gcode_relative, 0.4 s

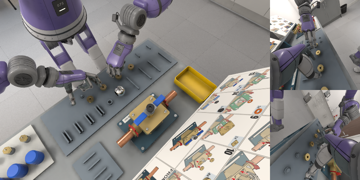R 310 -120 58, 40 2 -92, -4 100 0, 96, tips 15 -12 123, 24 106 124, 6 106 125, -10 40 66. L 308 38 57, 0 0 -100, -24 97 0, 32, tips 15 -14 125, 15 -79 126, 7 -43 74, -10 -40 66. Base. Camera 655 -160 605, -37 30 -88, 66 75 -2

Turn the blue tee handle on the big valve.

T1 G91 G1 X31.2 Y10.5 Z23.0 A4.7 B2.1 C-14.2 S65.5
T1 M100 (thumb) 0.1 19.4 1.2
T1 M100 (index) -0.3 -22.7 1.2
T1 M100 (middle) -0.1 -18.7 0.0
T2 G91 G1 X16.2 Y17.4 Z19.6 A0.0 B-1.5 C2.5 S31.6
